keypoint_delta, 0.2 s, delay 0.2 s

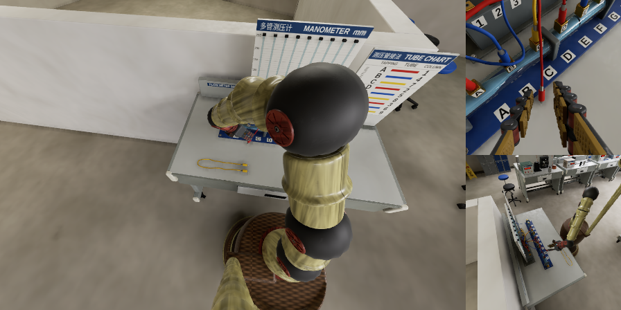R 77 654 500, 46 82 34, 65 -5 -76, 30. Base. Camera 757, 0 87 50, 100 0 0

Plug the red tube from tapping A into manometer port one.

R514571511513484514510489511 B500500500
